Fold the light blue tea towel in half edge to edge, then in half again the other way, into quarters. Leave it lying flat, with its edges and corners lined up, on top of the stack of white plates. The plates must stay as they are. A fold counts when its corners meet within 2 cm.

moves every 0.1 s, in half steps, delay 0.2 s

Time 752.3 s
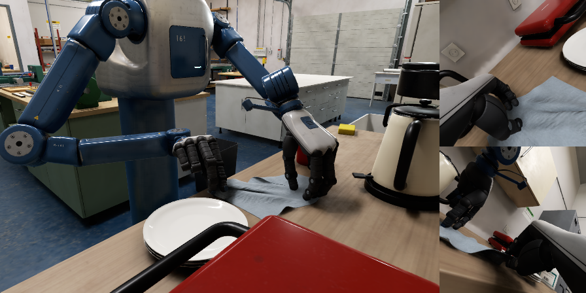C519 R499577400531556423520417448000t521558677i537573679m508570676r486561579l469560572e363564439 L553580405500600498448502585033t521460676i534406678m509406678r486443594l470445584e568550537

hold
hold
Rt503529488i493486494m500492495r500500501l501499502 Lt499502501m499499501
R496496501t502509495i498503500m500505499r500498506e498494488
R494496500t501489499i499513499m500518502r500496511l502496508 Lm499498501
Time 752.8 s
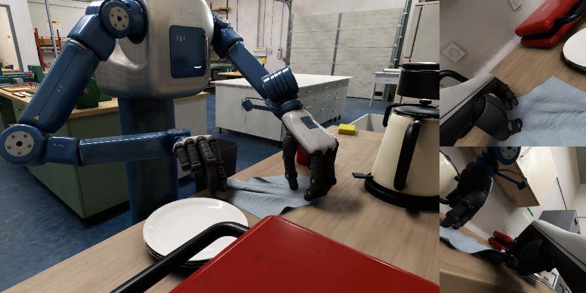C519 R499577400531556423520417448000t521558677i536573679m509571676r486561580l469559572e363564439 L553580405500600498447502585034t521460676i533404678m509406678r486443594l470445584e568550537

R494494502t499482500i500516500m500520503r500498507l501498507 Lt499503500i501497501
R495494504t498478502i499519500m500519503l500499505 Li501498501
R497492503t499488501i499509499m500507501r500500503l500499502 Li501500501m500499500
R498492505t500497500i499501499m500501500l500500502 Lt499502501i500500501
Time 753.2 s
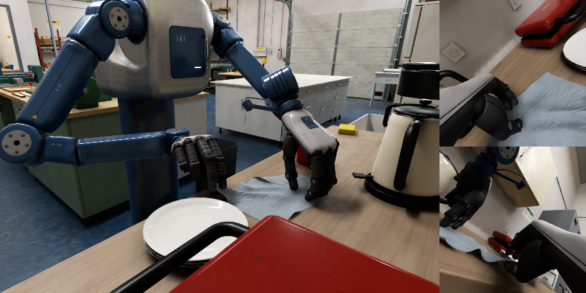C519 R498576400531556423521417448032t521541677i535594679m509593678r486558589l469556580e362563438 L554580405501600498447502585037t521462676i534402679m509405678r486443594l470445584e568550537

R496490506t500501500r500500503l500500502
R494488508r500500503l501500503 Li500501500
R493488511l501500502 Lt499501500m500501499
R489482523l501500502 Li500501499
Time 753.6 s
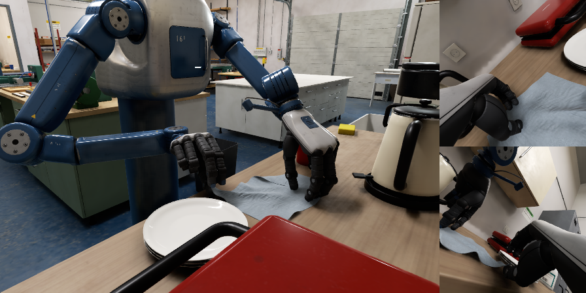C519 R497574401531556423521417448031t521540677i534592678m509593678r486558593l470556583e361563438 L554580405501600498447502585037t521463677i534403679m509404678r486443594l470445584e568550537

R485474537l500500501 Lt499500500i499502499
R486470541 Lt500499500
R491474530
R498476513503494501500 Li500502500
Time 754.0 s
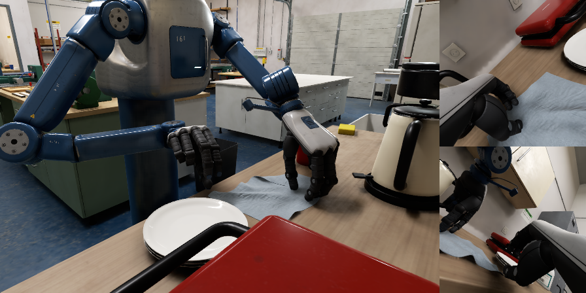C519 R494570407531556423521417448031t521540677i534592678m509593678r486558594l470556584e359563440 L554580405500600499447501585036t521462677i534404678m509406677r486443594l470445584e568550537

R504478499508488504500e486468465
R509478489513480506500
R511478483518474509500
R511478483518470511500
